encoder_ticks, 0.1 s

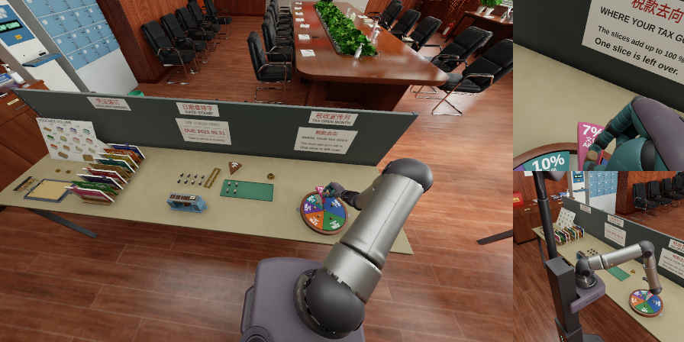R joints 34 72 1 86 -79 -42 56, 588 -153 909, 13 38 -91, 98 6 17, 2, tips 15 32 124, 16 54 126, 7 45 63, -10 43 56, -22 42 51. Torso joints 877. Base. Head 8 51. Camera 18 163 1757, 62 9 -78, 14 -99 0
2434,2869,2062,3027,1149,1571,2686,2,15,32,124,16,54,126,7,45,63,-10,43,56,-22,42,51,877,0,0,2048,2138,2628

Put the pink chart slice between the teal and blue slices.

2439,2877,2064,3022,1151,1562,2677,0,16,46,120,18,40,121,7,45,63,-10,43,56,-21,41,51,877,0,0,2048,2137,2628
